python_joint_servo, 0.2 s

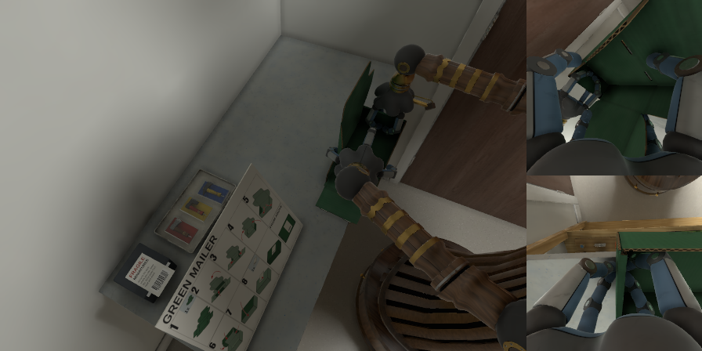R joints -5 3 -4 85 0 -87 -52, 550 -172 21, 1 0 -100, 49 87 0, 8, tips 0 -5 176, 22 6 169, 6 22 169, -9 4 176. L joints -40 -15 28 96 52 -61 -73, 502 37 80, 26 -68 -68, -23 64 -73, 151, tips 0 85 178, 86 0 179, 0 -86 179, -86 1 179. Torso joints 651. Base. Camera 274 614 972, 40 -31 -86, -70 -71 -7
right.servo_j([-0.086, 0.047, -0.066, 1.478, 0.001, -1.519, -0.906])
right.gripper.move(0.008)
right.move_thumb(0.000, -0.005, 0.176)
right.move_index(0.022, 0.006, 0.169)
right.move_middle(0.006, 0.022, 0.169)
right.move_ring(-0.009, 0.004, 0.176)
left.servo_j([-0.693, -0.261, 0.490, 1.668, 0.905, -1.070, -1.275])
left.gripper.move(0.151)
left.move_thumb(0.000, 0.085, 0.178)
left.move_index(0.086, 0.000, 0.179)
left.move_middle(0.000, -0.086, 0.179)
left.move_ring(-0.086, 0.001, 0.179)
torso.move(0.651)
base.move(0.000, 0.000, 0.000)

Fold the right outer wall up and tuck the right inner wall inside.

right.servo_j([-0.088, 0.053, -0.070, 1.446, 0.004, -1.501, -0.944])
right.gripper.move(0.000)
right.move_thumb(0.000, 0.016, 0.160)
right.move_index(0.010, 0.000, 0.163)
right.move_middle(0.000, 0.011, 0.163)
right.move_ring(0.025, 0.000, 0.150)
left.servo_j([-0.711, -0.300, 0.474, 1.668, 0.926, -0.998, -1.254])
left.gripper.move(0.193)
left.move_thumb(0.000, 0.126, 0.167)
left.move_index(0.086, 0.000, 0.180)
left.move_ring(-0.082, 0.000, 0.179)
torso.move(0.650)
base.move(0.000, 0.000, 0.001)
